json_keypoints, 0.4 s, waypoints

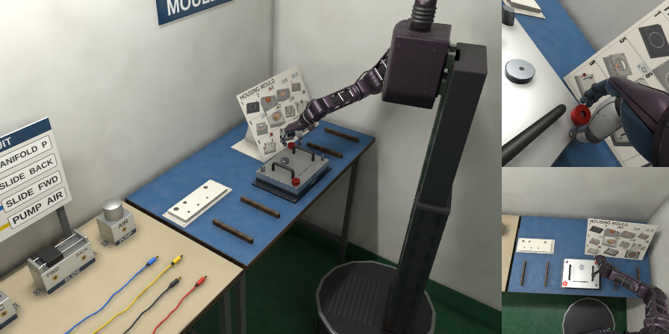R 459 -121 77, 0 0 -100, 100 6 0, 42, tips 12 12 104, 20 66 105, 6 67 105, -8 34 52, -18 33 47. Base. Camera 1 1423 1070, 32 -76 -57, -92 -38 0
{"arm": {"points": [459.5, -121.2, 196.5, 428.2, -123.1, 76.6, 490.5, -119.6, 76.5], "thumb": [12.4, 11.6, 104.2], "index": [20.0, 65.7, 105.1], "middle": [6.0, 67.4, 105.2], "ring": [-8.2, 34.4, 52.3], "little": [-18.2, 33.4, 47.3]}, "base": [0.0, 0.0, 0.000]}

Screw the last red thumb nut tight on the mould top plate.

{"arm": {"points": [459.2, -121.1, 195.8, 431.9, -134.8, 75.9, 486.3, -107.8, 75.8], "thumb": [13.1, 12.3, 104.2], "index": [20.0, 66.2, 105.0], "middle": [5.2, 66.2, 105.2], "ring": [-8.2, 34.2, 55.3], "little": [-17.6, 33.0, 49.8]}, "base": [0.1, 0.0, 0.000]}
